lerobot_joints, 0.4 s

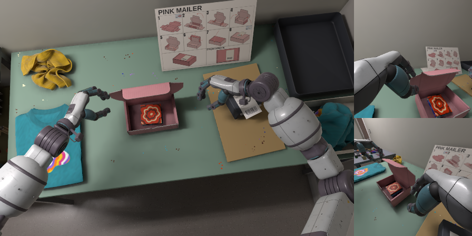R joints 64 45 -37 101 85 -63 11, 712 -133 942, -25 49 -84, 85 52 4, 31, tips 21 32 153, 29 84 154, 5 84 154. L joints 71 72 -58 113 64 -21 55, 732 259 993, 22 -64 -73, -96 -2 -27, 30, tips 21 -33 153, 30 -84 155, 5 -83 155. Torso joints 463. Base. Camera 297 35 2106, 30 -4 -95, -12 -99 0
{"right_j1.pos": 63.8, "right_j2.pos": 45.3, "right_j3.pos": -37.1, "right_j4.pos": 100.8, "right_j5.pos": 85.2, "right_j6.pos": -62.6, "right_j7.pos": 11.1, "right_grip.pos": 26, "right_thumb_x.pos": 20.8, "right_thumb_y.pos": 32.5, "right_thumb_z.pos": 153.1, "right_index_x.pos": 29.4, "right_index_y.pos": 84.1, "right_index_z.pos": 154.4, "right_middle_x.pos": 5.3, "right_middle_y.pos": 83.8, "right_middle_z.pos": 154.2, "left_j1.pos": 71.3, "left_j2.pos": 71.8, "left_j3.pos": -58.4, "left_j4.pos": 112.5, "left_j5.pos": 64.4, "left_j6.pos": -20.7, "left_j7.pos": 54.5, "left_grip.pos": 26, "left_thumb_x.pos": 21.0, "left_thumb_y.pos": -32.7, "left_thumb_z.pos": 152.9, "left_index_x.pos": 29.6, "left_index_y.pos": -83.6, "left_index_z.pos": 154.7, "left_middle_x.pos": 5.4, "left_middle_y.pos": -83.4, "left_middle_z.pos": 154.5, "t1.pos": 462.7, "forward.pos": 0.0, "left.pos": 0.0, "turn_left.pos": 0.0}

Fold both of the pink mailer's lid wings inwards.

{"right_j1.pos": 60.4, "right_j2.pos": 46.2, "right_j3.pos": -34.3, "right_j4.pos": 102.3, "right_j5.pos": 79.9, "right_j6.pos": -55.6, "right_j7.pos": 28.1, "right_grip.pos": 26, "right_thumb_x.pos": 21.0, "right_thumb_y.pos": 32.2, "right_thumb_z.pos": 153.2, "right_index_x.pos": 29.4, "right_index_y.pos": 83.7, "right_index_z.pos": 154.4, "right_middle_x.pos": 5.4, "right_middle_y.pos": 83.9, "right_middle_z.pos": 154.1, "left_j1.pos": 74.3, "left_j2.pos": 68.2, "left_j3.pos": -59.7, "left_j4.pos": 103.3, "left_j5.pos": 76.5, "left_j6.pos": -27.2, "left_j7.pos": 52.1, "left_grip.pos": 26, "left_thumb_x.pos": 21.1, "left_thumb_y.pos": -32.5, "left_thumb_z.pos": 152.9, "left_index_x.pos": 29.7, "left_index_y.pos": -83.5, "left_index_z.pos": 154.7, "left_middle_x.pos": 5.2, "left_middle_y.pos": -83.6, "left_middle_z.pos": 154.5, "t1.pos": 462.6, "forward.pos": -0.1, "left.pos": 0.0, "turn_left.pos": 0.0}
